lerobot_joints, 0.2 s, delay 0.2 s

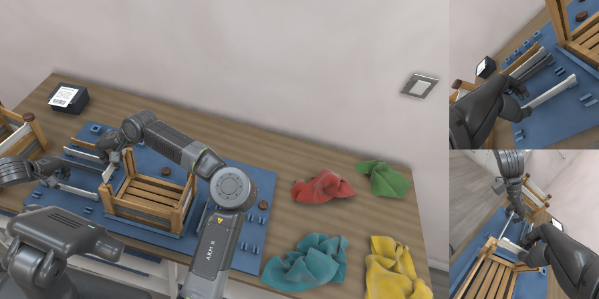R joints 125 7 -104 80 133 -50 -22, 457 142 213, -2 0 -100, 8 100 0, 1, tips 15 38 125, 25 54 126, 6 55 125, -10 43 56, -22 42 51. L joints 94 87 -87 133 61 -65 52, 414 332 78, 0 0 -100, -100 1 0, 22, tips 15 -28 125, 24 -65 125, 6 -65 125, -10 -41 66, -22 -39 60. Torso joints 205. Base. Camera -29 -242 1003, 64 7 -77, 24 -96 11
{"right_j1.pos": 125.1, "right_j2.pos": 6.5, "right_j3.pos": -104.5, "right_j4.pos": 80.3, "right_j5.pos": 132.8, "right_j6.pos": -49.9, "right_j7.pos": -21.7, "right_grip.pos": 2, "right_thumb_x.pos": 15.1, "right_thumb_y.pos": 38.2, "right_thumb_z.pos": 124.5, "right_index_x.pos": 24.7, "right_index_y.pos": 53.8, "right_index_z.pos": 126.0, "right_middle_x.pos": 6.4, "right_middle_y.pos": 55.5, "right_middle_z.pos": 125.0, "right_ring_x.pos": -10.3, "right_ring_y.pos": 43.2, "right_ring_z.pos": 56.0, "right_little_x.pos": -22.0, "right_little_y.pos": 42.0, "right_little_z.pos": 51.2, "left_j1.pos": 93.7, "left_j2.pos": 87.1, "left_j3.pos": -87.1, "left_j4.pos": 133.1, "left_j5.pos": 60.7, "left_j6.pos": -64.7, "left_j7.pos": 52.0, "left_grip.pos": 23, "left_thumb_x.pos": 15.1, "left_thumb_y.pos": -28.1, "left_thumb_z.pos": 124.7, "left_index_x.pos": 23.6, "left_index_y.pos": -65.1, "left_index_z.pos": 125.3, "left_middle_x.pos": 5.9, "left_middle_y.pos": -64.8, "left_middle_z.pos": 125.2, "left_ring_x.pos": -9.8, "left_ring_y.pos": -40.5, "left_ring_z.pos": 66.0, "left_little_x.pos": -21.7, "left_little_y.pos": -39.0, "left_little_z.pos": 59.6, "t1.pos": 205.5, "forward.pos": 0.0, "left.pos": 0.0, "turn_left.pos": 0.0}

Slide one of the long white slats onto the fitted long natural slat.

{"right_j1.pos": 124.6, "right_j2.pos": 7.2, "right_j3.pos": -105.1, "right_j4.pos": 82.2, "right_j5.pos": 131.2, "right_j6.pos": -47.3, "right_j7.pos": -21.1, "right_grip.pos": 0, "right_thumb_x.pos": 16.9, "right_thumb_y.pos": 50.1, "right_thumb_z.pos": 120.6, "right_index_x.pos": 22.6, "right_index_y.pos": 46.2, "right_index_z.pos": 123.2, "right_middle_x.pos": 6.3, "right_middle_y.pos": 50.2, "right_middle_z.pos": 122.3, "right_ring_x.pos": -10.4, "right_ring_y.pos": 43.5, "right_ring_z.pos": 55.8, "right_little_x.pos": -21.6, "right_little_y.pos": 42.0, "right_little_z.pos": 51.3, "left_j1.pos": 89.7, "left_j2.pos": 87.0, "left_j3.pos": -89.6, "left_j4.pos": 132.8, "left_j5.pos": 55.1, "left_j6.pos": -60.2, "left_j7.pos": 55.1, "left_grip.pos": 4, "left_thumb_x.pos": 15.2, "left_thumb_y.pos": -38.3, "left_thumb_z.pos": 124.8, "left_index_x.pos": 23.6, "left_index_y.pos": -56.0, "left_index_z.pos": 125.4, "left_middle_x.pos": 5.9, "left_middle_y.pos": -55.7, "left_middle_z.pos": 125.3, "left_ring_x.pos": -9.8, "left_ring_y.pos": -40.4, "left_ring_z.pos": 65.8, "left_little_x.pos": -21.4, "left_little_y.pos": -39.1, "left_little_z.pos": 58.8, "t1.pos": 205.5, "forward.pos": 0.0, "left.pos": 0.0, "turn_left.pos": 0.0}
